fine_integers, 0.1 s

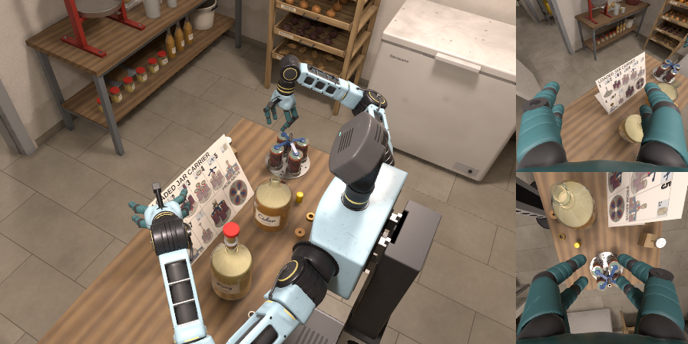R 443 -355 1140, 3 11 -99, 99 -11 2, 42, tips 18 -29 131, 19 29 131, -19 29 131, -19 -29 131. L 471 241 1306, 63 -53 -57, -64 -77 0, 112, tips 19 66 131, 19 -66 131, -19 -66 131, -19 66 131. Base. Camera -42 688 2198, 31 -57 -76, -86 -51 4
44311,-35521,113990,-22890,-20504,-1487,4173,1842,-2876,13091,1857,2917,13119,-1857,2898,13119,-1857,-2904,13121,47067,24063,130566,23833,-8713,12452,11170,1857,6609,13105,1857,-6611,13103,-1857,-6612,13102,-1857,6613,13102,0,0,0

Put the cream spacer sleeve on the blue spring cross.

41880,-28336,115909,-21209,-21262,-2105,4175,1842,-2879,13088,1857,2922,13114,-1857,2903,13113,-1857,-2911,13115,47074,24064,130573,23827,-8722,12458,11170,1857,6612,13103,1857,-6616,13100,-1857,-6616,13100,-1857,6616,13100,5,-13,-3
